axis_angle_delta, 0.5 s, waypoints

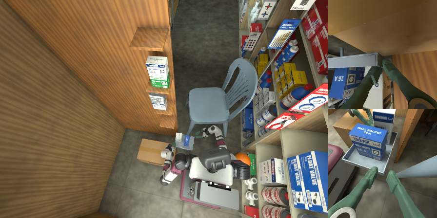R 410 98 317, -21 71 -67, 98 12 -18, 22. L 291 326 267, 71 -28 -65, 19 96 -20, 3. Camera -106 174 1888, 43 19 -88, 21 -97 -11

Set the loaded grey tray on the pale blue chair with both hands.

right position: 0.0 1.0 -0.9; rotation: -1.00 -0.06 0.04 0.5
left position: 1.0 -0.8 0.1; rotation: -0.41 -0.32 -0.86 2.5; gripper: 0.0
